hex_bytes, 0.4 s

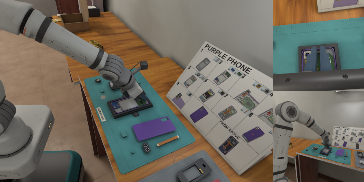R 62 483 521, 56 79 27, 43 0 -90, 5. Base. Camera 513, 4 66 75, 100 -6 0

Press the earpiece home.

81F80580F800800800EE5800800800
